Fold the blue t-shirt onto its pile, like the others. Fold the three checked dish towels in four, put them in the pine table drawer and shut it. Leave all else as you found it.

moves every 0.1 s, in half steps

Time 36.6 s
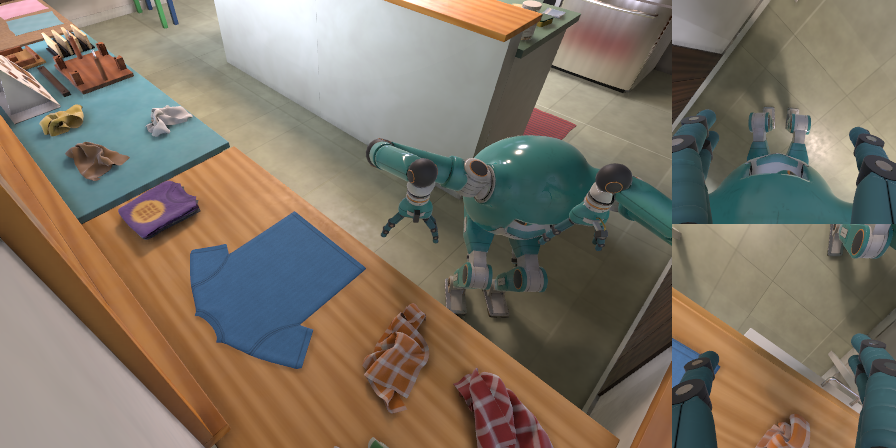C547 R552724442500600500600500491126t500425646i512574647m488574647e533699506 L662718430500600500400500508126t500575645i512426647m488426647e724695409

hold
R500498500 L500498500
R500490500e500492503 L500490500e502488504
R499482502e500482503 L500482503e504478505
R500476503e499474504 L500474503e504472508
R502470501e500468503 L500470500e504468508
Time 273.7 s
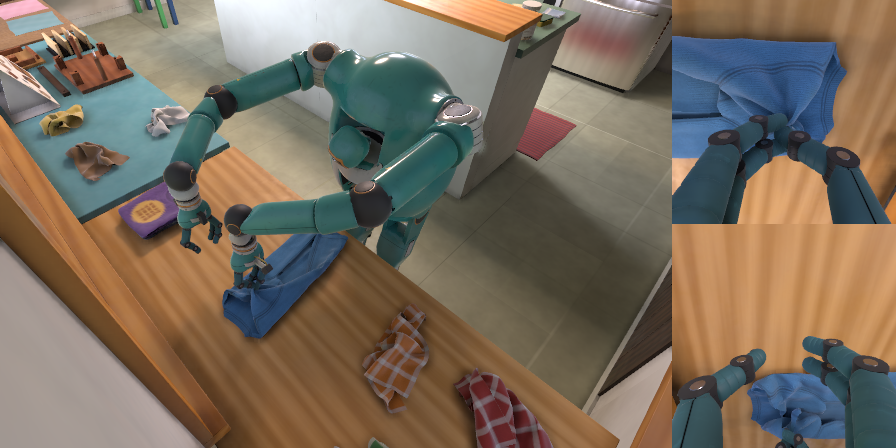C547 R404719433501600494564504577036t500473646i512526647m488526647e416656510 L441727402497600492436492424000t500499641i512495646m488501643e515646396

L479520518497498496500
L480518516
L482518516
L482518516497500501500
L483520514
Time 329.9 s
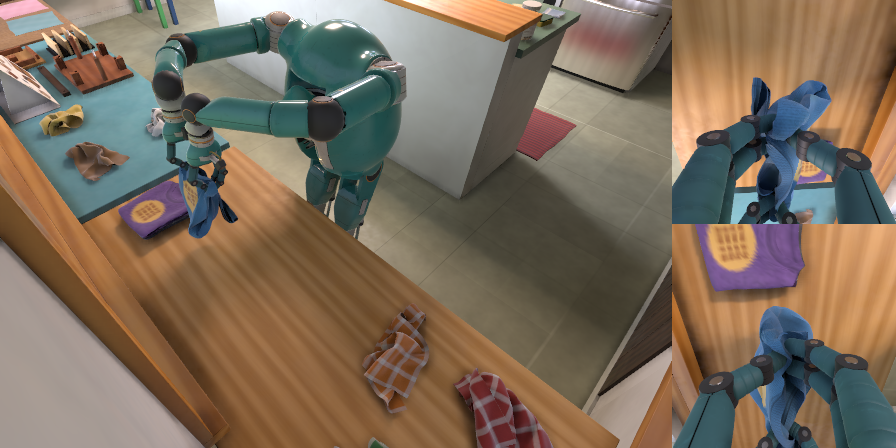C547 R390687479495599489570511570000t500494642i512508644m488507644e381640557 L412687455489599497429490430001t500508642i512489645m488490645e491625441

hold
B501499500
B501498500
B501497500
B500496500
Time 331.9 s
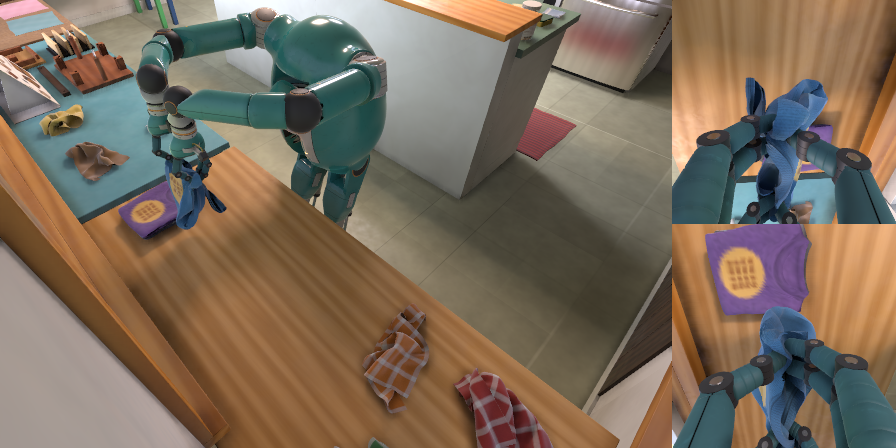C547 R377687487495599489570511570000t500494642i512508644m488507644e368640565 L399687464489599497429490430001t500508642i512489645m488490645e479625449

B502490500
B502490500
B502490500
B502490499
B502491499
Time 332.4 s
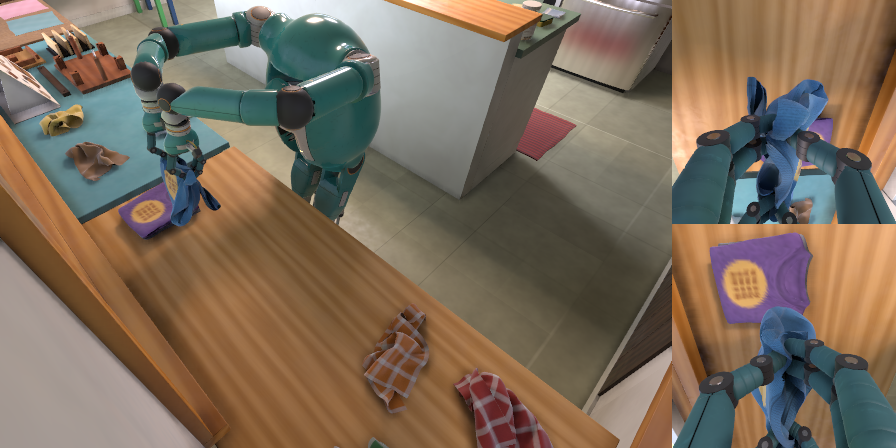C547 R373687490495599489571511570000t500494642i512508644m488507644e364640569 L394687467489599497429490431001t500508642i512489645m488490645e474625452

B502492500
B502492500
B502493500
B502493500
B501494500
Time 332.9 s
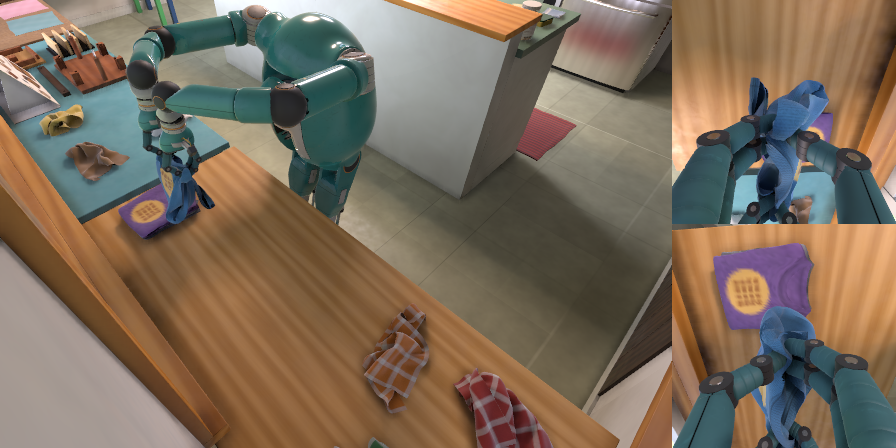C547 R369687493495599489571511570000t500494642i512508644m488507644e360640571 L391687469489599497429490431001t500508642i512489645m488490645e470625455

B501495500
B501496500
B501497500
B501498500
hold
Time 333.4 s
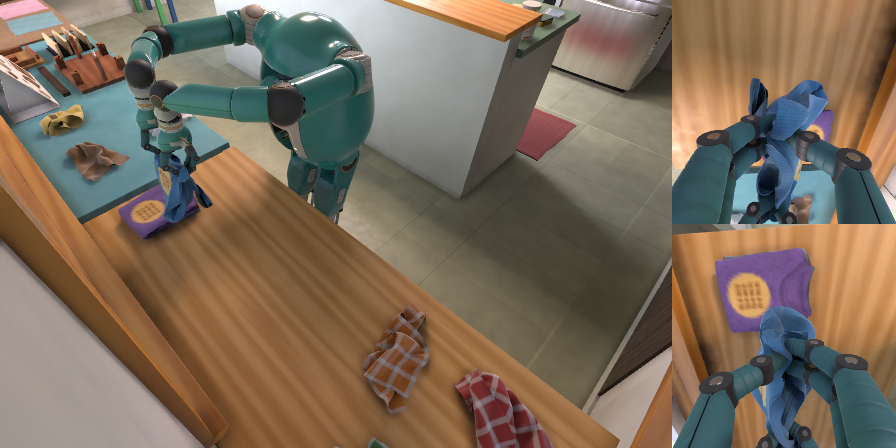C547 R368687494495599489571511570000t500494642i512508644m488507644e358640572 L389687470489599497429490431001t500508642i512489645m488490645e468625456

hold
hold
hold
hold
hold
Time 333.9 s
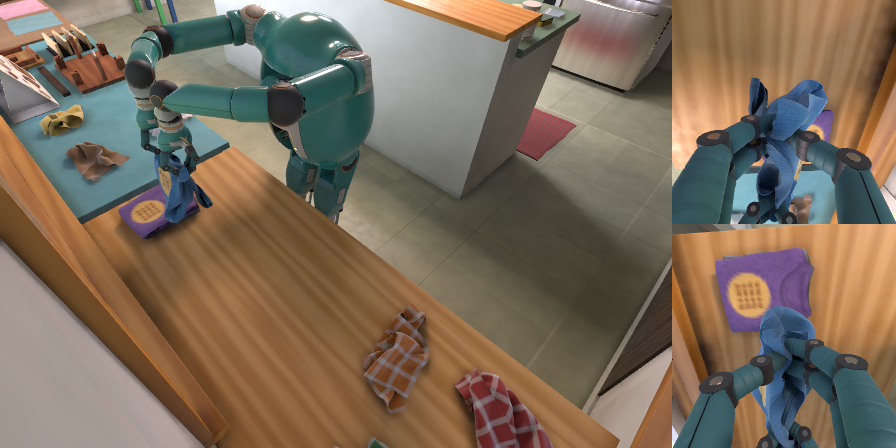C547 R368687493495599489571511570000t500494642i512508644m488507644e358640572 L389687470489599497429490431001t500508642i512489645m488490645e468625456

hold
hold
hold
hold
hold
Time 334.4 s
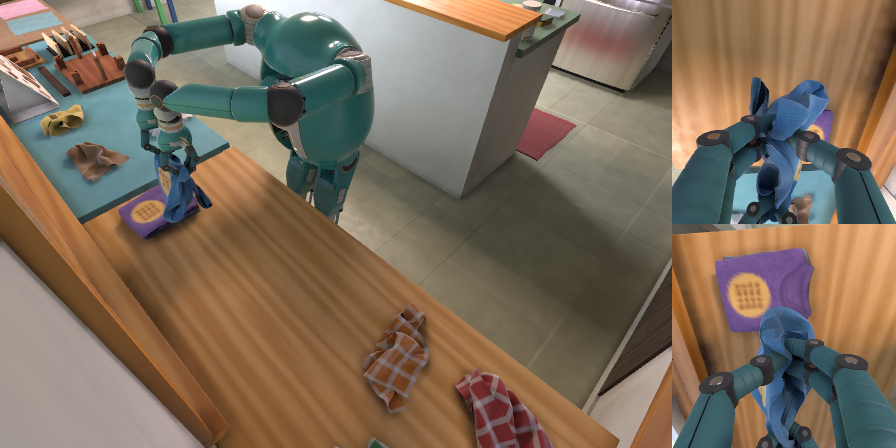C547 R368687493495599489571511570000t500494642i512508644m488507644e358640572 L389687470489599497429490431001t500508642i512489645m488490645e468625456

hold
hold
hold
hold
hold
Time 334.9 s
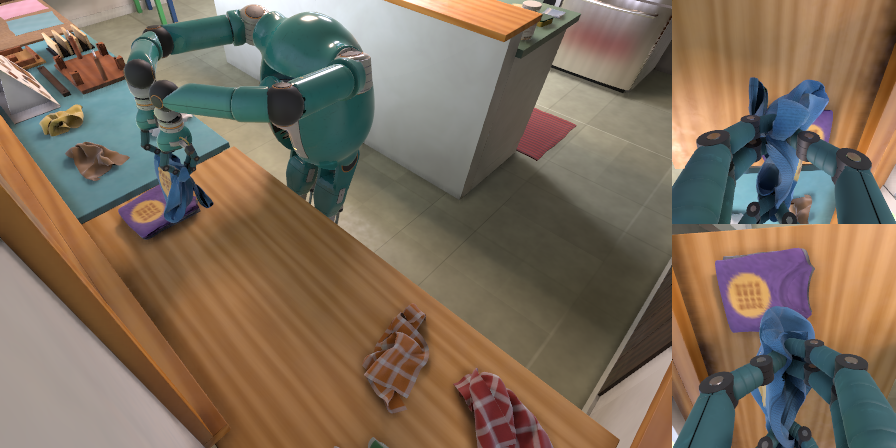C547 R368687493495599489571511570000t500494642i512508644m488507644e358640572 L389687470489599497429490431001t500508642i512489645m488490645e468625456

hold
hold
hold
hold
hold
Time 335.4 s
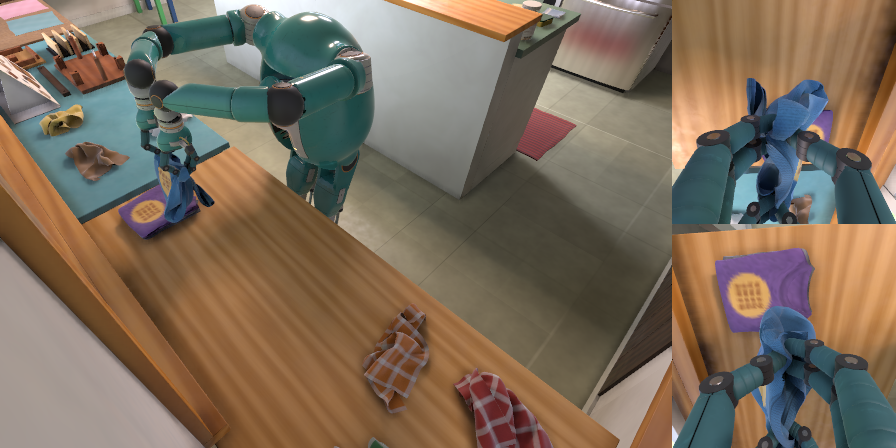C547 R368687493495599489571511570000t500494642i512508644m488507644e358640572 L389687470489599497429490431001t500508642i512489645m488490645e468625456

hold
E503499
E519492
E543483
E559476
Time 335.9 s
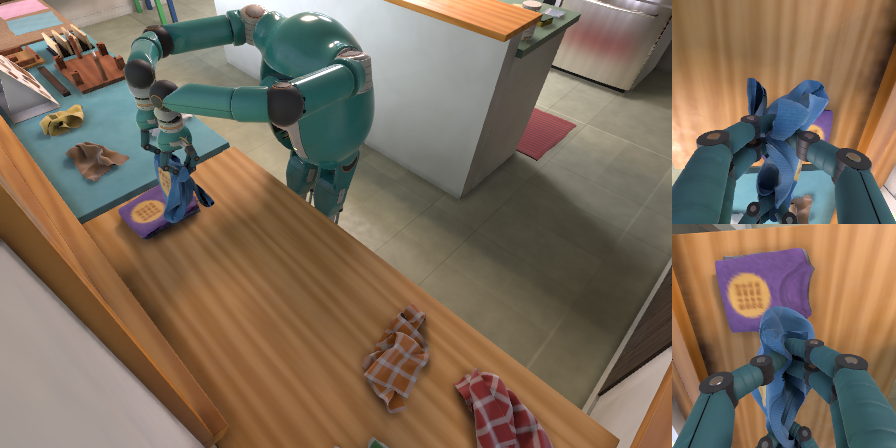C547 R368687493495599489571511570000t500494642i512508644m488507644e358640572 L389687470489599497429490431001t500508642i512489645m488490645e468625456

E555478
hold
hold
hold
hold
hold
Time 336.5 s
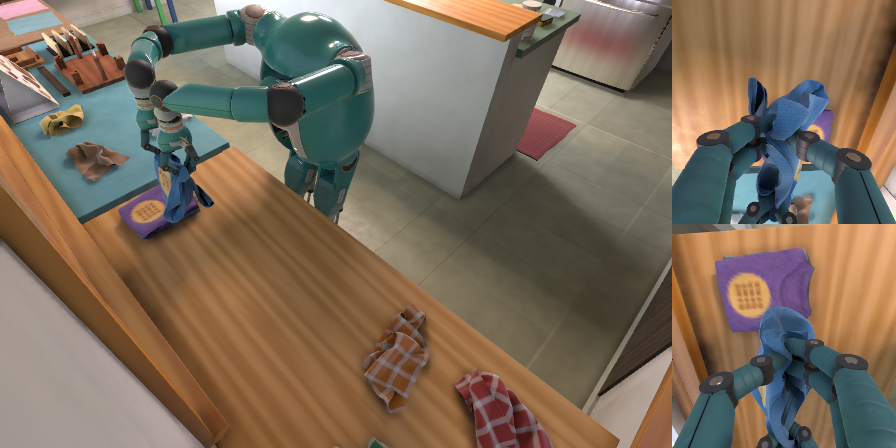C547 R368687493495599489571511570000t500494642i512508644m488507644e358640572 L389687470489599497429490431001t500508642i512489645m488490645e468625456

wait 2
B500501500
B499504500
B498509500
B498515500
B497520500
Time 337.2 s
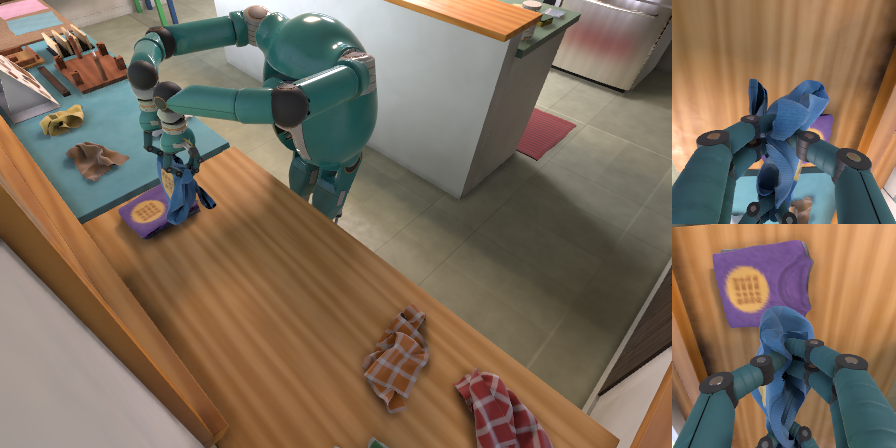C547 R371687491495599489571511570000t500494642i512508644m488507644e361640570 L393687468489599497429490431001t500508642i512489645m488490645e471625454

B496525500
B496529500
B496531500
B495533500
B494535500
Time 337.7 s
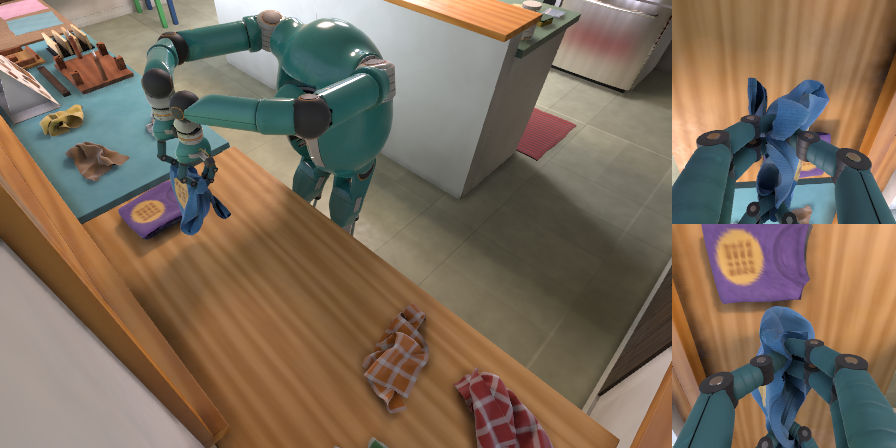C547 R385687480495599489571511570000t500494642i512508644m488507644e373640560 L406687457489599497429490431001t500508642i512489645m488490645e484625444

B494537499
B495537499
B495535500
B495534500
B495532500
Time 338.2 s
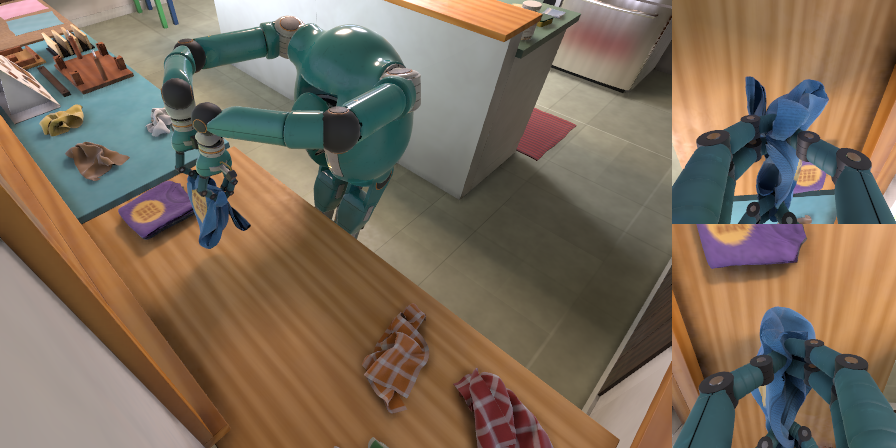C547 R400687468495599489571511570000t500494642i512508644m488507644e389640548 L422687445489599498429490431001t500508642i512489645m488490645e499625431

B496529500
B496525500
B497521500
B497516500
B498511500
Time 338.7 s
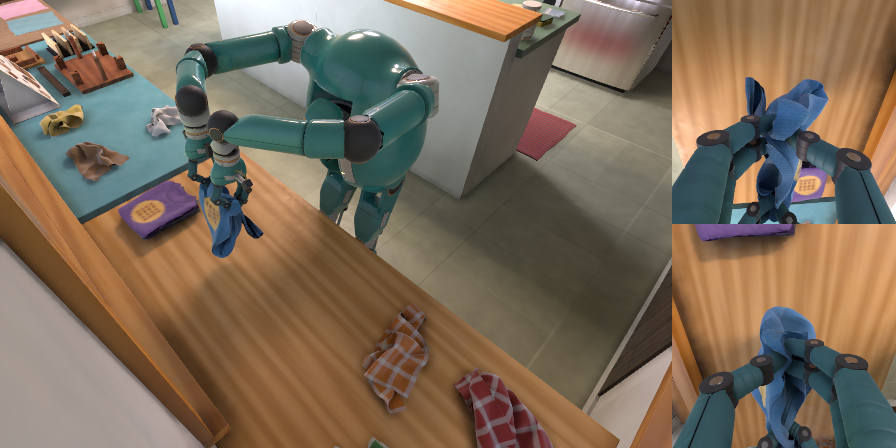C547 R410687460495599489571511570000t500494642i512508644m488507644e399640540 L431687437488599498429490431001t500508642i512489645m488490645e509625423

B499506500
hold
hold
hold
hold
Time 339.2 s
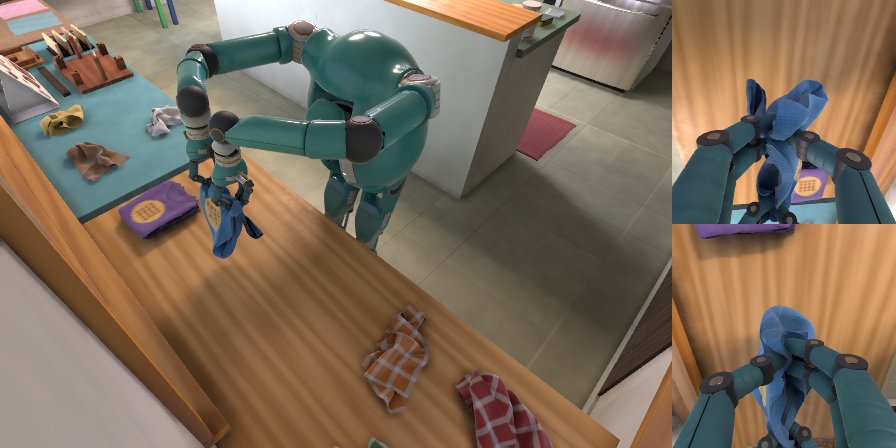C547 R410687460495599489571511570000t500494642i512508644m488507644e400640539 L431687437489599497429490431001t500508642i512489645m488490645e511625422

hold
hold
hold
hold
hold
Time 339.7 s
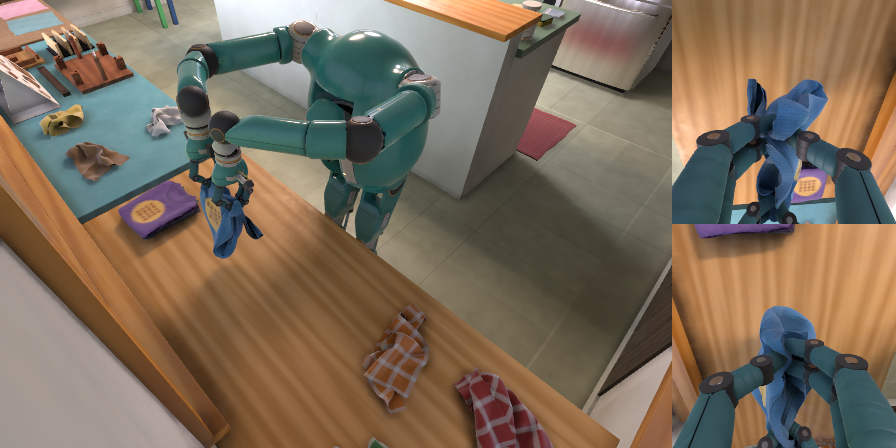C547 R410687460495599489571511570000t500494642i512508644m488507644e400640539 L432687437489599497429490431001t500508642i512489645m488490645e511625422

hold
hold
hold
R503500503 L504500504
R521500522 L521500522
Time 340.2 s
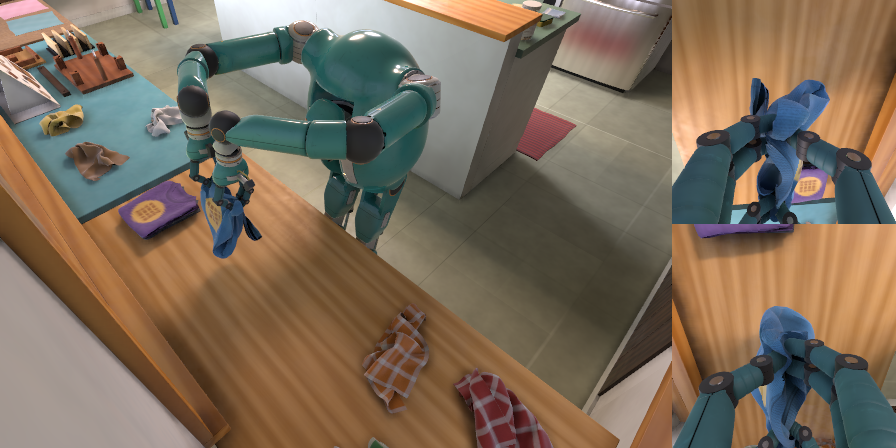C547 R410687460495599489571511570000t500494642i512508644m488507644e400640539 L432687437489599497429490431001t500508642i512489645m488490645e511625422

R540502542501500499500 L540502542501500499500
R546502551 L547502549
R544506546501500499500 L547504546501500499500
R538508541503498497500 L540508539
R535508535 L537510534503500497500
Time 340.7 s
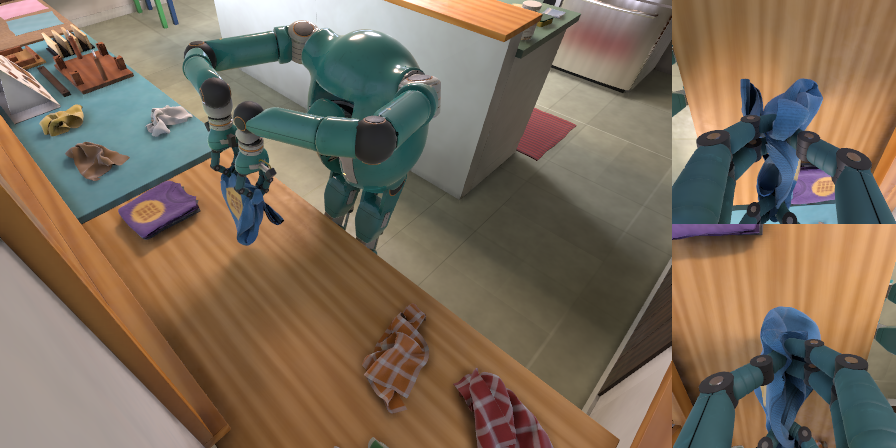C547 R422688473497599490570509571000t500494642i512508644m488507644e397641546 L444688450489599498429491430001t500508642i512489645m488490645e517623419

R528510529m500482491 L531510529
R525512523503500497500 L524510525
R518514516 L516514515500500497500
R510514510 L510516510
R504520504501500499500 L504520504501500499500
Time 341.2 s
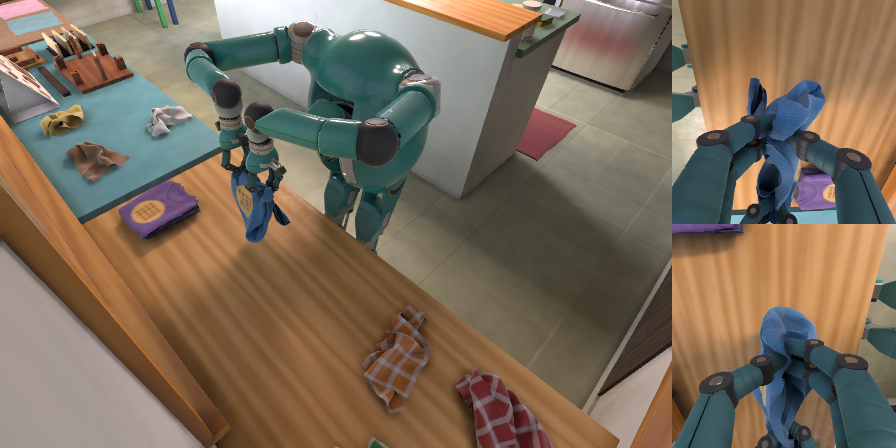C547 R428692477498600491570508571000t500494642i512508644m488507644e396643548 L449692455491600498429493430001t500508642i512489645m488490645e518624418

R500528500 L501526499
R500536494 L501536496
R501540493 L500542494
R501542493 L500542494
R498540493 L498538493
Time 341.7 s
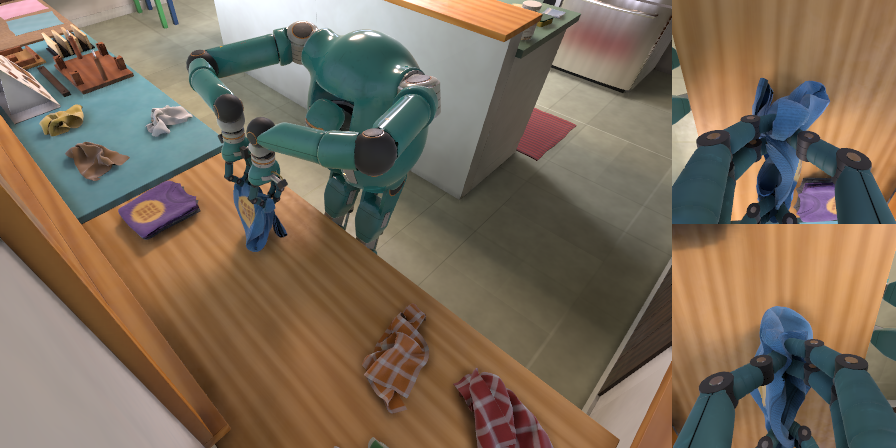C547 R428702476498600492570507571000t500494642i512508644m488507644e397648548 L449702453491600499429493430001t500508642i512489645m488490645e517629418

R495536490497500500500 L498536490499500501500
R492530488494500503500 L494530486497500503500
R491526483496500504500 L489526482496500504500
R486524479496500504500 L484526479496500504500
R481526477496500504500 L481524477496500504500
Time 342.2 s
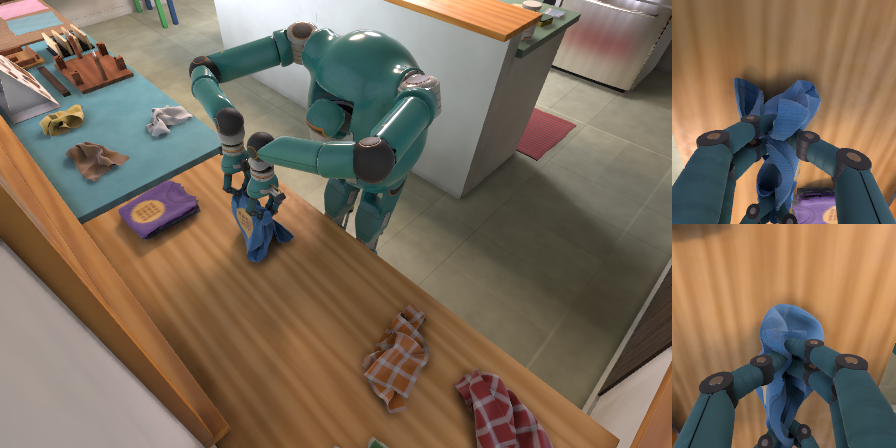C547 R425710472496599489570511571000t500494642i512508644m488507644e398653547 L446710449489599496429489430001t500508642i512489645m488490645e517634417

R478524474496500504500 L479524473496500504500e494508503
R478522471496500504500 L478522471496500504500
R478524471496500504500 L476522473496500504500
R479526473496500504500 L479526473496500504500
R481524474496500504500 L478524474497500506500
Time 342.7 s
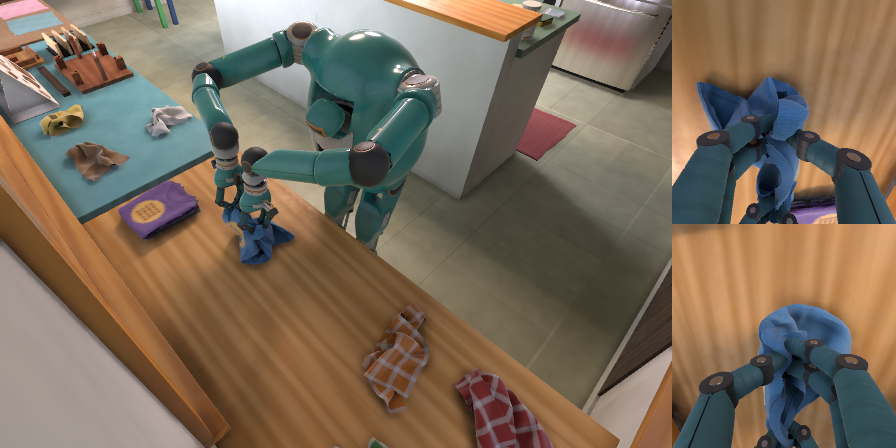C547 R419717464492599486569516570000t500494642i512508644m488507644e400656543 L440717441485599493430484431001t500508642i512489645m488490645e515638418

R479526475496500504500 L479524475496500504500
R481528477496500504500 L481526477496500504500
R482528478494500503500 L482526478496500504500
R482528478496500504500 L482526478496498504500
R481530477496500504500 L481526480496500504500
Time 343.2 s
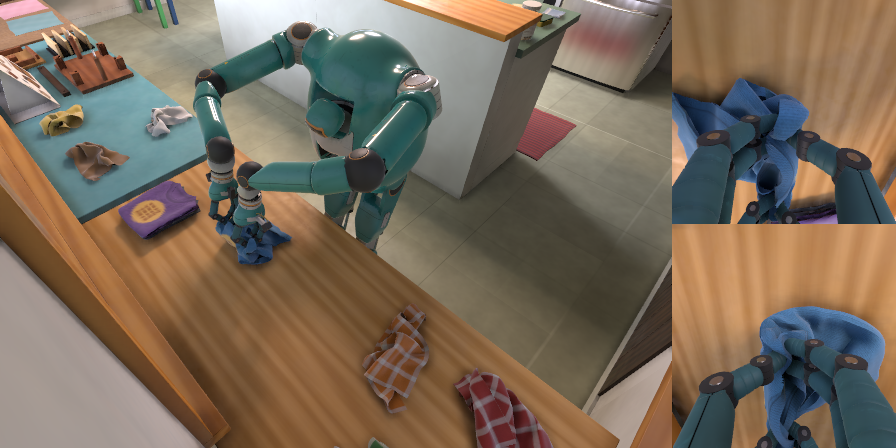C547 R413724458488598482569521570000t500494642i512508644m488507644e402660540 L435724435482598490431479431001t500508642i512489645m488490645e513643419

R481530477 L481528477
R481530477497500503500 L481528477497500503500
R482530478496500504500 L479528478496500504500
R481530480496502504500 L481526477496500504500
R484530479494502503500 L482526481496500504500
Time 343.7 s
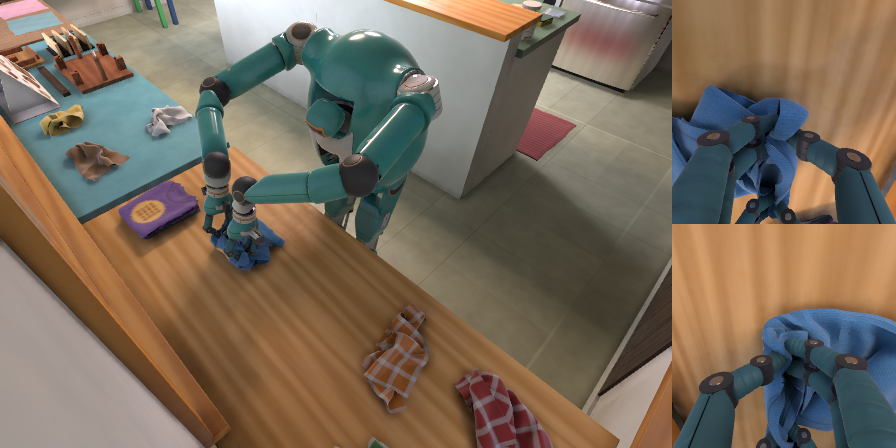C547 R408733452485597480569525568000t500494642i512508644m488507644e405664536 L429731429479597487431476432001t500508642i512489645m488490645e510648421

R490518488497500503500 L490516488
R496506496
hold
L500500500
hold
hold
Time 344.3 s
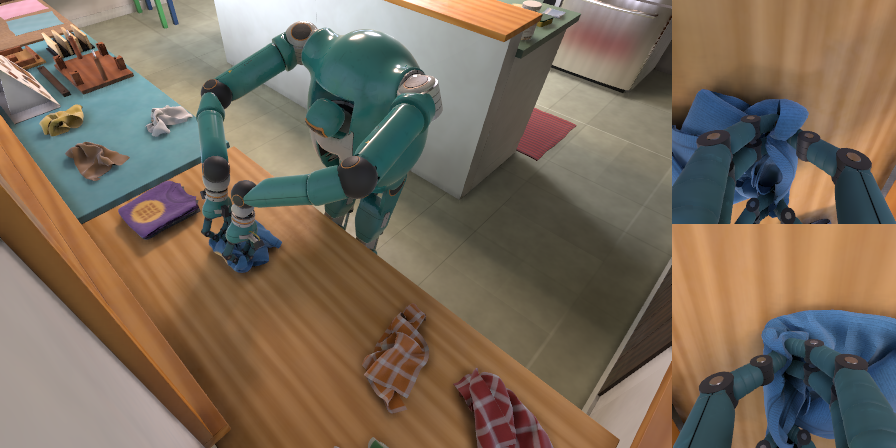C547 R407734451484596479568526569000t500494642i512508644m488507644e406665535 L429733427478597486431474432001t500508642i512489645m488490645e509650421

R494506495 L496504496501500501500
R490512490500500497500 L493508490503500503500
R488516489501500496500 L493510490
R488512489503500497500 L493508490504500501500
R493510490 L494506492
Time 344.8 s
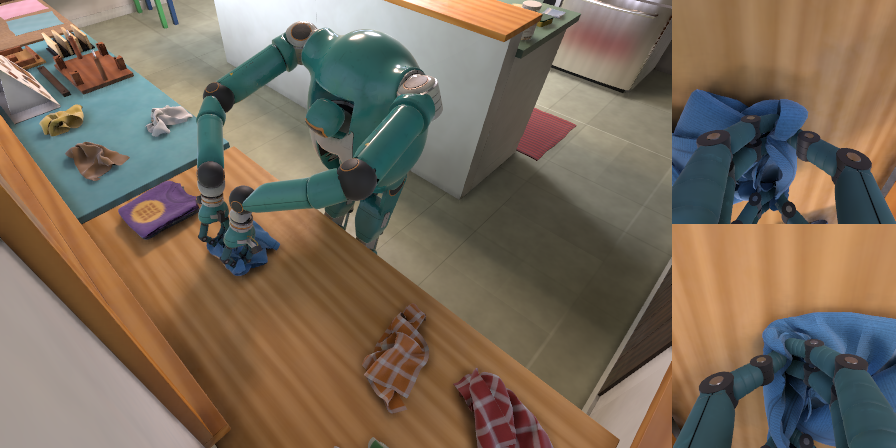C547 R404737448487597480569523569000t500494642i512508644m488507644e408666533 L427735425477597489431476431001t500508642i512489645m488490645e509652422

R494506495501500499500t500519489i500484492m500483492 L497504494503500503500
R497504497501500499500t500517490i500486493m500485493 L499502499
R499502499501500499500t500516492i500487494m500486494
R500500500501500499500t500511495i500491496m500491496
R501500501501500499500t500499500i500501500m500501500
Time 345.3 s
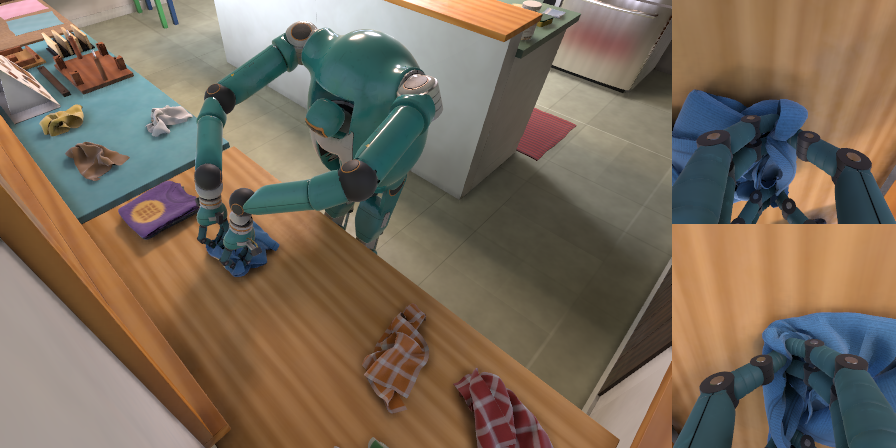C547 R404738448488598481569522569000t500494642i512508645m488508645e409667532 L426735425476596490432475431001t500508642i512489645m488490645e509652422

Rt500490503i500506502m500507502
R500500500501500499500t500488503i500508502m500509502
Rt500486503i500509502m500510502
R501500501501500499500t500493501i500505500m500506500
Rt500495500i500505500m500505500
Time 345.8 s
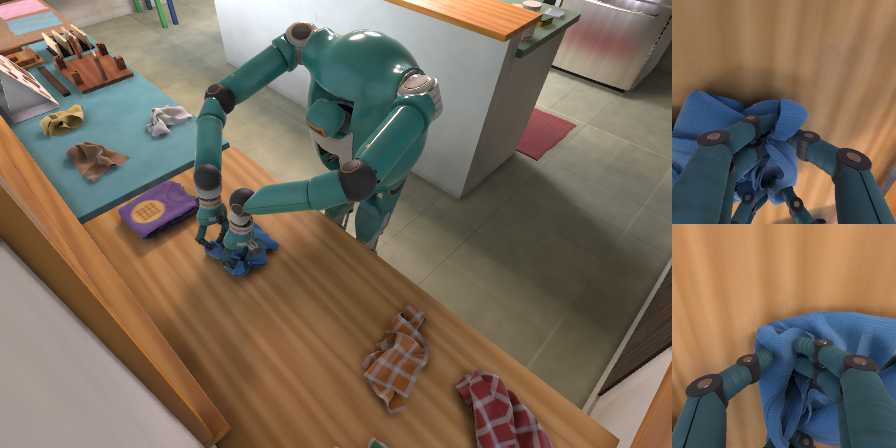C547 R404738448489598482569520569021t500480646i512518646m488518647e409667531 L426735425476596490432475431001t500508642i512489645m488490645e509652422

R501500501501500499500i500504500m500504500
Rt500497500i500505500m500505500
Rt500496500i500505500m500505500
R500500500501500499500t500496500i500505500m500505500
R501500501t500496500i500504500m500504500
